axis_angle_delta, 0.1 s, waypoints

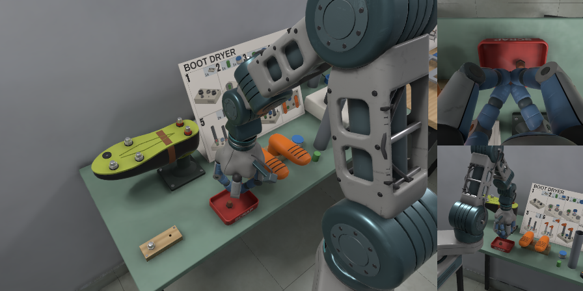R 450 -161 78, 0 0 -100, 71 70 0, 5, tips 0 -12 156, 13 0 156, 0 13 157, -12 0 157. Base. Camera 123 151 677, 56 -43 -71, -59 -81 2

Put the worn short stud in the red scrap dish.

position: 0.0 -1.0 -2.0; rotation: -0.06 0.32 0.95 0.5; gripper: 0.0; thumb: 0.0 0.4 -0.2; index: -0.9 -0.1 -0.5; middle: -0.2 -0.8 -0.4; ring: 0.8 -0.1 -0.4
base: 0.0 0.0 0.0
